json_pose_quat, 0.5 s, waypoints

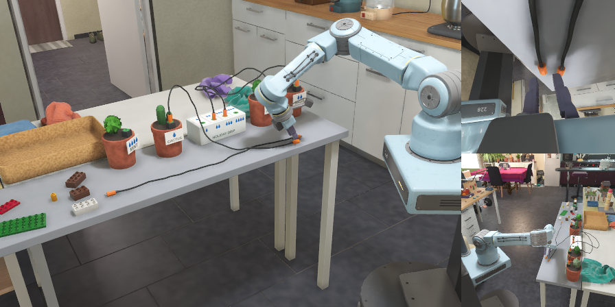R 455 -200 800, -41 -21 -89, 45 -89 0, 22. Base. Camera 537 1239 1484, 8 -88 -46, -100 -7 -4
{"arm": {"position": [0.455, -0.200, 0.800], "rotation": [0.056, 0.945, 0.225, -0.232], "gripper": 0.022}, "base": [0.000, 0.000, 0.000]}

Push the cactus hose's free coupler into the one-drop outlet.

{"arm": {"position": [0.450, -0.202, 0.774], "rotation": [0.056, 0.944, 0.228, -0.232]}, "base": [0.000, 0.000, 0.001]}
